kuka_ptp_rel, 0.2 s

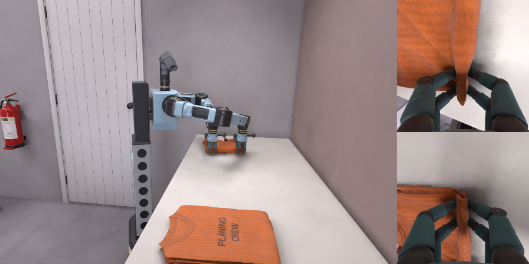R joints 82 41 -96 89 -88 66 -31, 524 -141 24, 5 24 -97, -21 -95 -24, 6, tips 18 -13 129, 19 9 129, -19 10 129, -19 -10 129. L joints 89 -14 -106 82 -90 88 -6, 339 -100 24, 5 24 -97, -21 -95 -24, 7, tips 19 12 127, 19 -11 128, -19 -11 128, -19 11 128. Torso joints 647. Base. Camera -165 -1598 544, 26 93 -24, 97 -26 1

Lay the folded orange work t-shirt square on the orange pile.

R: PTP_REL {A1 1.31, A2 -0.19, A3 0.32, A4 0.59, A5 0.25, A6 1.58, A7 1.35}
R: GRIP(0.0)
L: PTP_REL {A1 1.25, A2 1.35, A3 1.31, A4 1.89, A5 0.68, A6 0.57, A7 0.31}
L: GRIP(0.0)
L: SET_middle({middle_x 0.0, middle_y 0.1, middle_z -0.9})
